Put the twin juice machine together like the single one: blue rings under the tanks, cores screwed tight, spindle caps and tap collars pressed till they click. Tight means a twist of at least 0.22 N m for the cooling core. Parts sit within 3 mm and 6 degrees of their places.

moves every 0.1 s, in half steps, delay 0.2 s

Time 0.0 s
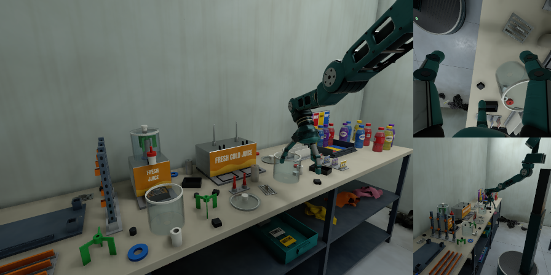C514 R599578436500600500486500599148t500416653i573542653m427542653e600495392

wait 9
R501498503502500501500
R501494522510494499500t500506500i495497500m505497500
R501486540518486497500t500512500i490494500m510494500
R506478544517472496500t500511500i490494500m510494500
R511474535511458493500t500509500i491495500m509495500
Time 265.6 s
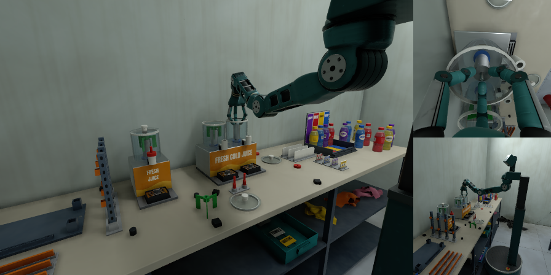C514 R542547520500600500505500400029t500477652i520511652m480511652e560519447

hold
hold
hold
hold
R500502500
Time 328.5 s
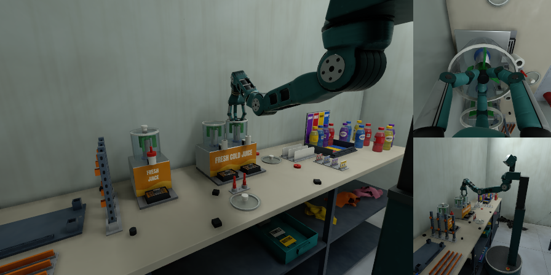C514 R542545520499600498498498400013t500486650i515509651m489507651e560517447

Rm537478464
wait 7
Rt500521488i472484481m527484480
Rt500505498i492496497m507496497
Rt500499500i501500500m499500500
Rt500499500
Rt500499499i501501499m499500499
Rt500499499i501501499m499501499
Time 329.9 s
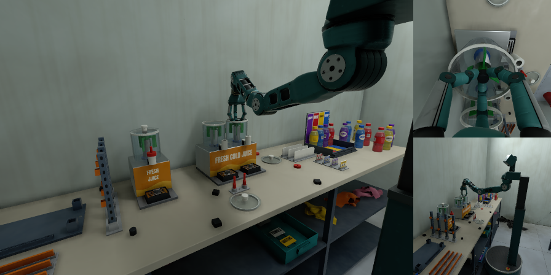C514 R542545520499600498498498400017t500484651i517510652m487508652e560517447

Rt500495500i504502500m494503500
R500500500t500493501i504503501m492504501
Ri503502501m494503501
hold
hold
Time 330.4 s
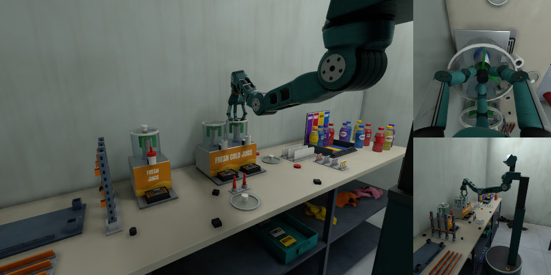C514 R542545520499600498498498400029t500477652i521512652m481511652e560517447

hold
R496466498501500502500
R486434496
R454436483
R422458469498498504500
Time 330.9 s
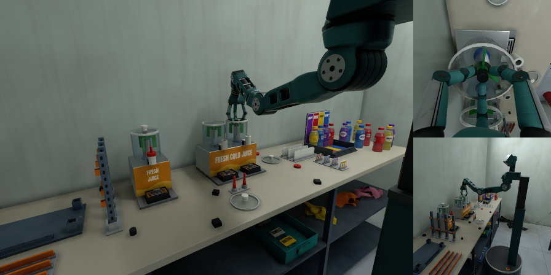C514 R541543520499600498498498400032t500475652i521512652m479512652e560516448

R405474460498496504500
R404482459498494504500
R404488456501494504500
R409492452501494504500
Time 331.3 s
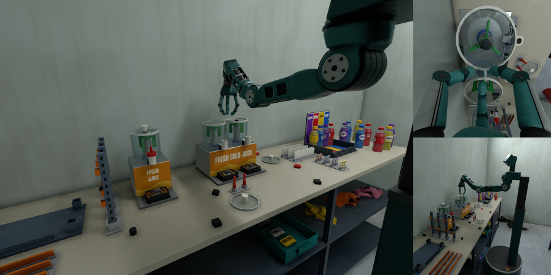C514 R527532514496600498500498400032t500475652i521512652m479512652e552509446

R409498449500492503500
R410502447500490503500
R413510444502490503500
R417518440501490502500
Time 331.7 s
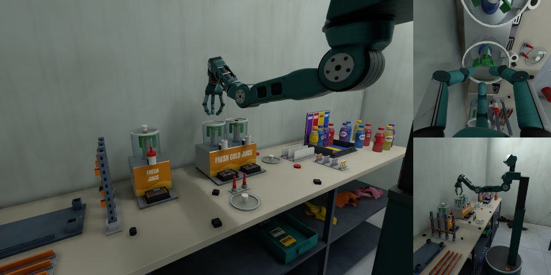C514 R506530504494600498505498400032t500475652i521512652m479512652e541508441

R425528434500488500500
R434538430499488498500
R445548426498488497500
R453556425496488495500
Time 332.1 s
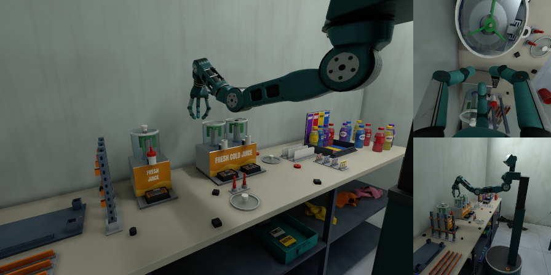C514 R488534490493600498513499401032t500475652i521512652m479512652e531512432

R465564423495490494500
R475566423497490492500
R479568422497488492500
R482568422495488491500
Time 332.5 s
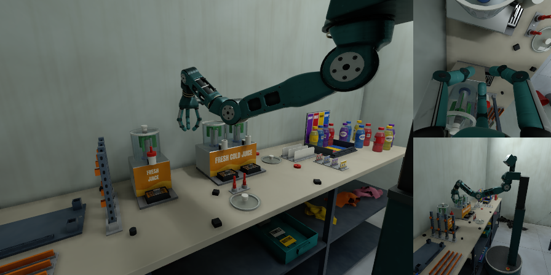C514 R477546474497600495522496402032t500475652i521512652m479512652e526522422

R484566421497490490500
R484564418498490491500
R486564417498488491500
R484562416498484491500
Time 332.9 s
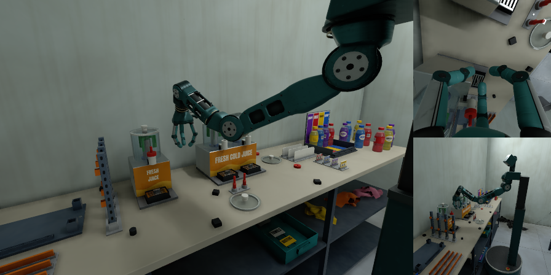C514 R473561456504600493529493405032t500475652i521512652m479512652e524534411

R483560417498482491500
R480558416497480492500
R477554416490476497500
R472550415486472501500
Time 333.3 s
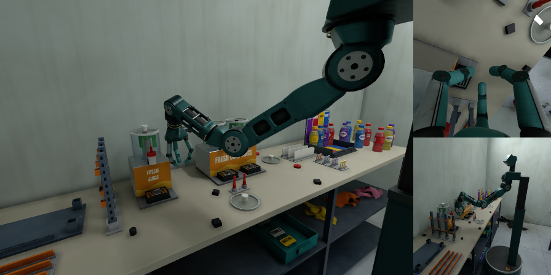C514 R470575438512599494540489409032t500475652i521512652m479512652e525543399

R464544419484470505500
R456534425483470508500
R446530425486474511500
R438528424490478513500
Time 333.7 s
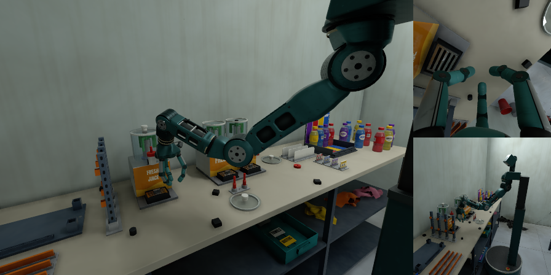C514 R464586419514598488557482420032t500475652i521512652m479512652e525547391

R435528424500484513500
R433528425508490514500
R434532422517492515500
R439532423521490514500
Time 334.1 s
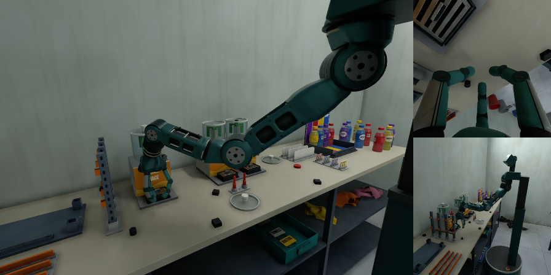C514 R451592403509598483571482432032t500475652i521512652m479512652e521545385

R452532436518490514500
R467532452514492512500
R483520475508496507500
hold
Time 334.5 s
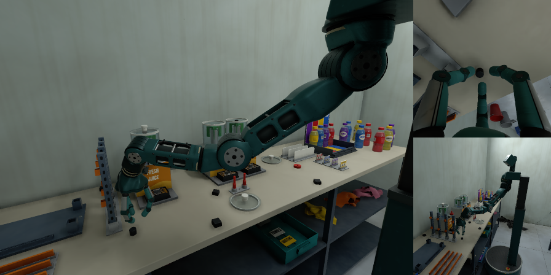C514 R437600387500600497577498437032t500475652i521512652m479512652e517542374

hold
hold
hold
hold
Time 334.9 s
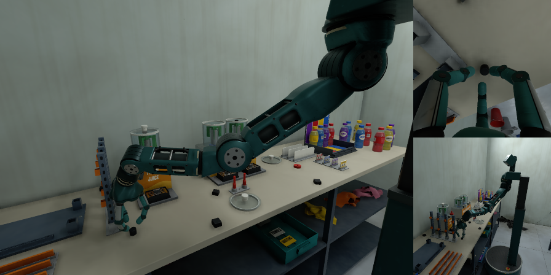C514 R435602384497600500578502438032t500475652i521512652m479512652e517542371

hold
R501500502
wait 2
R500500500
hold
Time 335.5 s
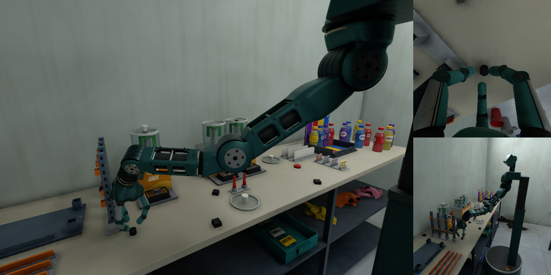C514 R435602384497600500578502438032t500475652i521512652m479512652e517542371

R502504499
R505510496501500502500
R506522495
R503532498
R502532499
hold
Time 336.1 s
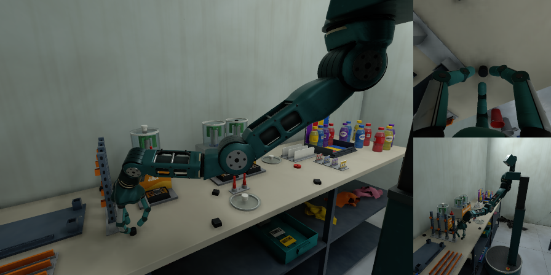C514 R436605383496600501578503438032t500475652i521512652m479512652e518543371

hold
hold
R503500500t500504500i496498500m504498500
hold
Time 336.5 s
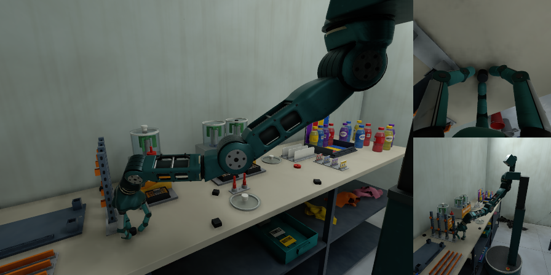C514 R436609383496600501578503438032t500475652i521512652m479512652e518543371

Ri496497500
Rt500504500i495497500m504498500
Rm504498500
Rt500504501i495497500
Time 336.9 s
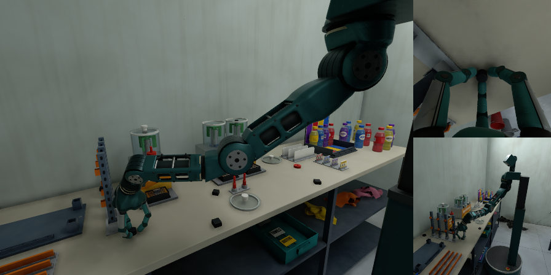C514 R436609383496600501578503438025t500479652i518510653m482510652e518543371

Rt500502501i499500500m499500500
Rt500503498i494496497m505497497
Rt500508495i488493493m512493494
hold
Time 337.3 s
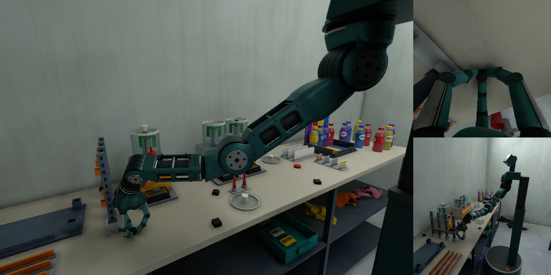C514 R436609383496600501578503438019t500482653i515509653m484509653e518543371

Rt500507497i490494494m510494495
hold
hold
R500496500i489494494m511494494
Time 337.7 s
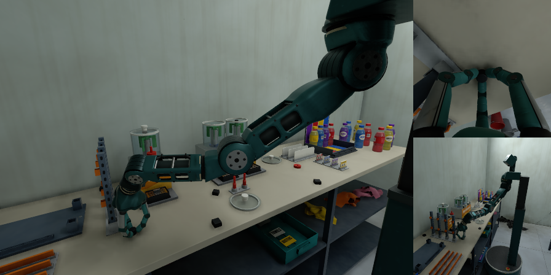C514 R436609383496600501578503438017t500483652i514508652m485508652e518543371

R500484500e497480500
R500468500t500508496e497462500
R500452500i488494494m511493494e497454500
R503446500e500456500
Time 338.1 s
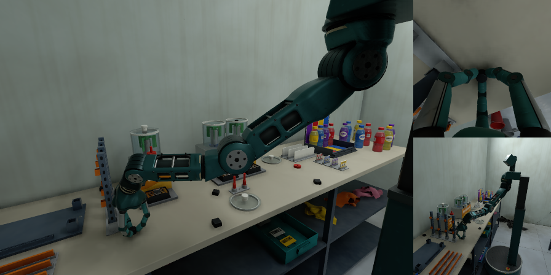C514 R436608383497600501578503438017t500483652i514508652m485508652e518542371

R500446500e500456500
R500454500t500508496i487493493m512493493e500456500
R500458500e498456501
R500466500t500509496m513492493e497456500
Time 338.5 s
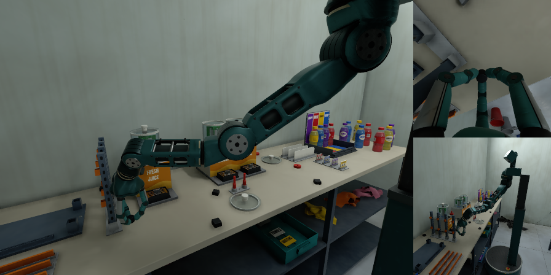C514 R436596383496600501578503438017t500483651i514508652m485508652e518532371

R500478500e497464500
Ri486492493
hold
Rt500510495i486492492m514492492
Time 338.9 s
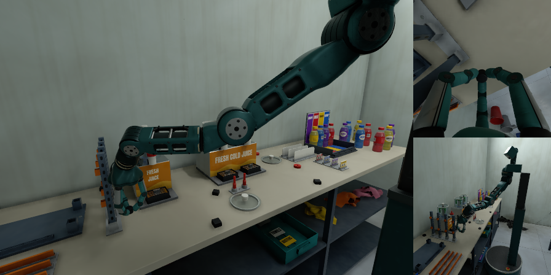C514 R436589383496600501578503438016t500483651i514508652m486508652e518523371

hold
hold
R505468516500504497500
R508438537501508494500
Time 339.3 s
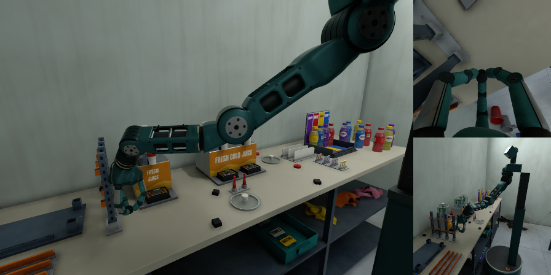C514 R436589383496600501578503438016t500483651i514508652m486508652e518523371

R512424554501512492500
R518422565503514490500
R519420569502514493500
R520422571502516493500
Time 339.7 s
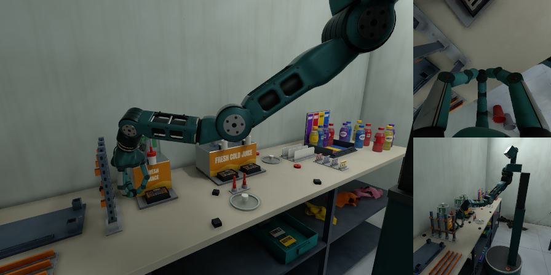C514 R438576392501600501574500433016t500483651i514508652m486508652e517522374

R520428574505518493500
R519430576508518497500
R520436581507520499500
R520440584507524502500
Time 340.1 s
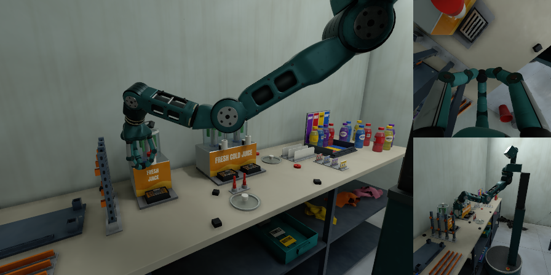C514 R443559408505600504565500424016t500483651i514508652m486508652e515518381

R524448588507526502500
R526454591505528503500
R530466593502530503500
R534472598502530503500
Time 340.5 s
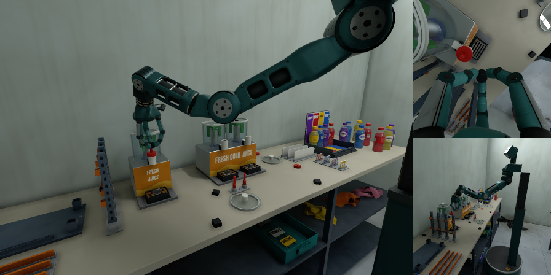C514 R448547427505600508550504413016t500483651i514508652m486508652e514513389

R538480597501530504500
R541486597501530504500
R543488596499530506500
R546488594498530504500
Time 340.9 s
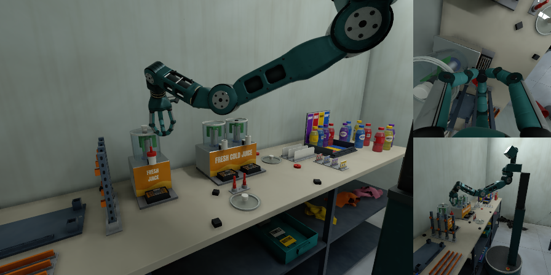C514 R456541448503600507528506404016t500483651i514508652m486508652e515508400

R552488592498528504500
R558488587497526505500
R566486580495524504500
R572480576497522502500
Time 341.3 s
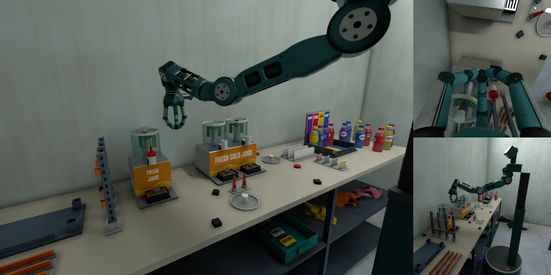C514 R466539469501600505506505400016t500483651i514508652m486508652e519503412

R577478569498520501500
R582480562498520501500
R587484559498518501500
R589490558498516501500
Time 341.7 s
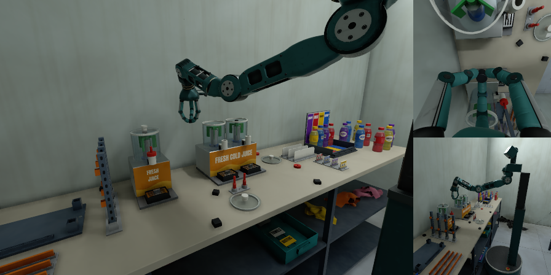C514 R482535485500600502489502401016t500483651i514508652m486508652e526500423

R589500558498518501500
R585510553500516503500
R564522539500512503500
R540528525500508500500
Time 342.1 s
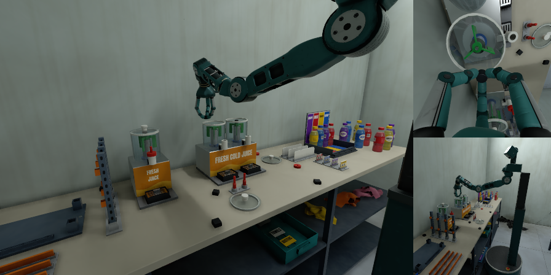C514 R502534498498600501476501403016t500483651i514508652m486508652e535502431

R516518510
R504506502
hold
hold
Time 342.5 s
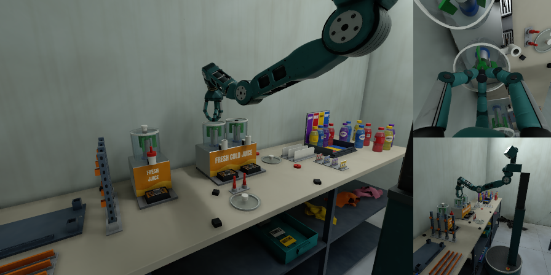C514 R509538502498600501471500404016t500483651i514508652m486508652e541505434

R500506500497500502500
R501514502497500505500
R500518503498500504500
R498520501498500501500
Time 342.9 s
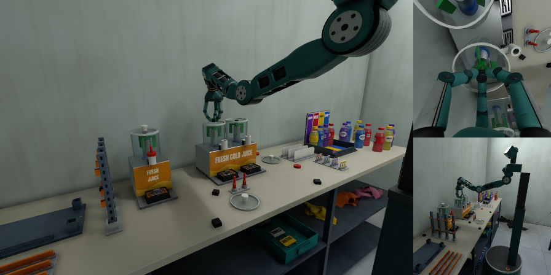C514 R509539502497600500471499404016t500483651i514508652m486508652e541505435

R500520500
R502520499
R500514500
hold
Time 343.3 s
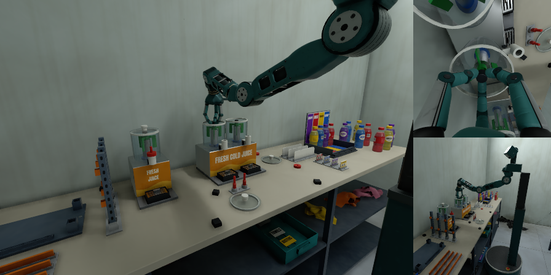C514 R509543502495600499471498404016t500483651i514508652m486508652e542506434

Rt500509496i485493492m514491492
hold
Rt500512495i481491489m518489490
Rt500521488i471484478m528483479
Rt500527483i465481470m534479471
Ri465481470m534479471
Ri465481471m534479471
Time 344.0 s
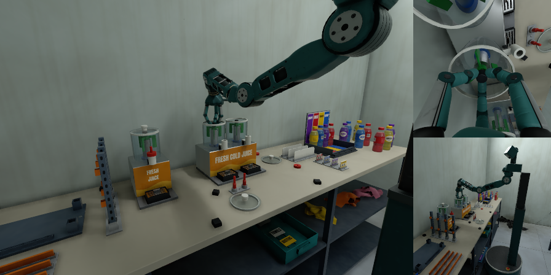C514 R509544502495600499471498404015t500484651i513508652m486508652e542507434

R500508500i465481471m534479471
R500514500i465481471m534479471
R500518500
R500522500i465481471m535479471
R500528500i465481471m535479471
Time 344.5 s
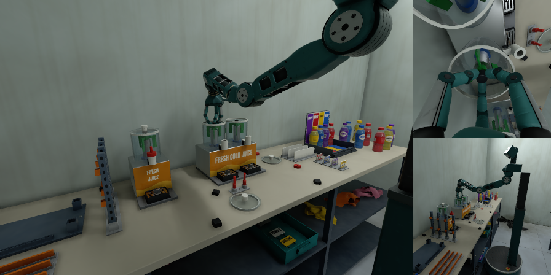C514 R509544502495600500471498404015t500485650i513507651m486508651e542507434

R500530500i465481471m535479471
R498530501
hold
hold
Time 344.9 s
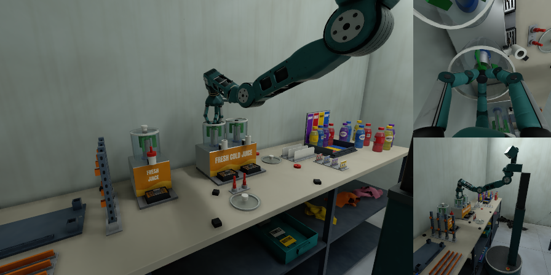C514 R509544502495600501471499404015t500485650i513507651m486508651e542507434

R498520501
R500510500
R498502501
R498494501
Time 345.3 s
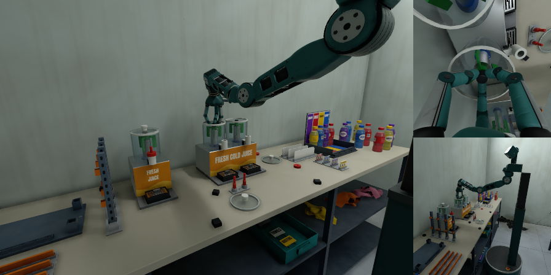C514 R509544502495600500471499404014t500485650i513507651m486508651e542507434

R500494500
R500494500
hold
hold
